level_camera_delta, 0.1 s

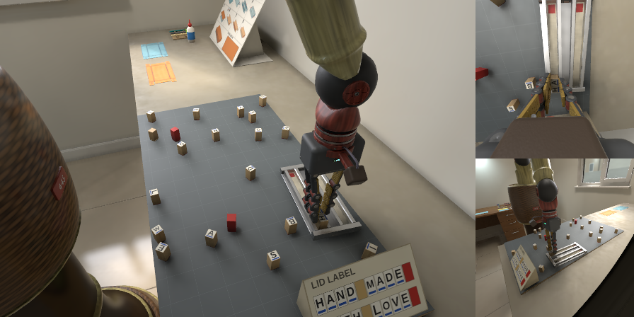R 156 460 381, 3 100 0, 98 -3 22, 18. Camera 522, -1 65 76, 100 2 0

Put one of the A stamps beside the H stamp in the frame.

R500500500500500500515
